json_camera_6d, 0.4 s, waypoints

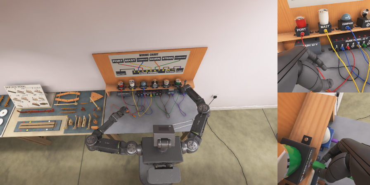R 432 -42 1589, -57 -13 81, 75 32 58, 2, tips 13 29 104, 13 50 105, 5 38 54, -8 36 48, -18 35 44. L -109 185 1480, 61 28 74, 20 85 -49, 12, tips 12 -22 104, 13 -57 105, 5 -37 62, -8 -34 55, -18 -33 50. Base. Camera 1538, -6 -50 -87
{"right": {"position": [0.432, -0.042, 1.589], "rotation": [0.340, -0.937, 0.083, 0.751, 0.324, 0.576], "gripper": 0.002, "thumb": [0.013, 0.029, 0.104], "index": [0.013, 0.050, 0.105], "middle": [0.005, 0.038, 0.054], "ring": [-0.008, 0.036, 0.048], "little": [-0.018, 0.035, 0.044]}, "left": {"position": [-0.109, 0.185, 1.480], "rotation": [0.764, -0.453, -0.460, 0.203, 0.845, -0.495], "gripper": 0.012, "thumb": [0.012, -0.022, 0.104], "index": [0.013, -0.057, 0.105], "middle": [0.005, -0.037, 0.062], "ring": [-0.008, -0.034, 0.055], "little": [-0.018, -0.033, 0.050]}, "base": [0.000, 0.000, 0.000]}

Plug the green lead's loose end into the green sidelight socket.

{"right": {"position": [0.426, -0.052, 1.588], "rotation": [0.342, -0.936, 0.080, 0.751, 0.323, 0.576], "gripper": 0.000, "thumb": [0.017, 0.058, 0.090], "index": [0.019, 0.020, 0.089], "middle": [0.005, 0.038, 0.053], "ring": [-0.008, 0.036, 0.048], "little": [-0.018, 0.035, 0.043]}, "left": {"position": [-0.109, 0.185, 1.480], "rotation": [0.764, -0.453, -0.460, 0.203, 0.845, -0.495], "gripper": 0.012, "thumb": [0.012, -0.023, 0.104], "index": [0.013, -0.057, 0.105], "middle": [0.005, -0.037, 0.062], "ring": [-0.008, -0.034, 0.055], "little": [-0.017, -0.033, 0.049]}, "base": [0.000, 0.000, 0.000]}
